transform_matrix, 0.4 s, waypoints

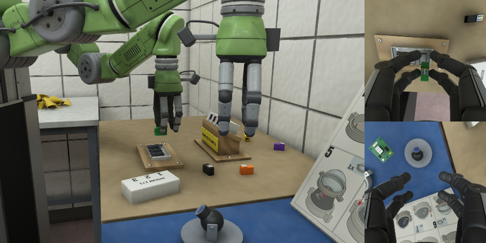R 548 -299 197, 0 0 -100, 0 100 0, 45, tips 18 -31 147, 18 30 147, -18 30 147, -18 -30 147. L 383 17 100, 1 0 -100, 43 -90 0, 12, tips 18 14 146, 18 -14 146, -18 -15 147, -18 14 147. Base. Camera 526 -749 303, -13 96 -24, 99 14 1
right matrix: -1.000 0.000 -0.002 0.548 0.000 1.000 0.001 -0.299 0.002 0.001 -1.000 0.197; gripper: 0.045; thumb: 0.018 -0.031 0.147; index: 0.018 0.030 0.147; middle: -0.018 0.030 0.147; ring: -0.018 -0.030 0.147
left matrix: 0.902 0.432 0.010 0.383 0.432 -0.902 0.004 0.017 0.011 0.000 -1.000 0.100; gripper: 0.012; thumb: 0.018 0.014 0.146; index: 0.018 -0.014 0.146; middle: -0.018 -0.015 0.147; ring: -0.018 0.014 0.147
base: 0.000 0.000 0.000

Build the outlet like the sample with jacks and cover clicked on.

right matrix: -1.000 0.000 -0.001 0.549 0.000 1.000 0.000 -0.299 0.001 0.000 -1.000 0.196; index: 0.018 0.031 0.146; middle: -0.018 0.031 0.146; ring: -0.018 -0.030 0.146
left matrix: 0.920 0.392 0.000 0.372 0.392 -0.920 0.007 0.018 0.003 -0.006 -1.000 0.051; gripper: 0.013; thumb: 0.018 0.013 0.147; middle: -0.018 -0.012 0.146; ring: -0.018 0.012 0.146
